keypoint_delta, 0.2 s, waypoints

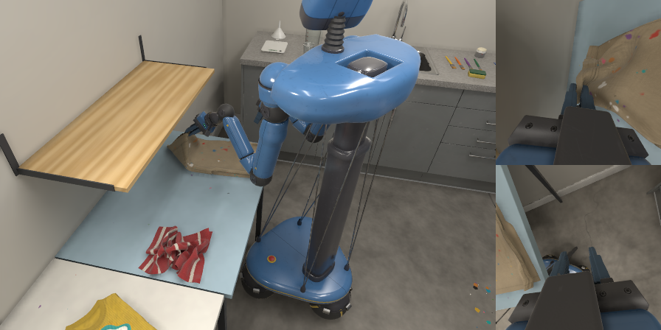R 82 1015 1679, -35 94 4, 35 9 93, 40. L -253 920 1395, -79 59 18, 58 81 -13, 11. Base. Camera 1851, 2 62 78, 100 -2 0

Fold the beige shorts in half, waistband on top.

R500500500 L500500500498496501503503499 B492494500
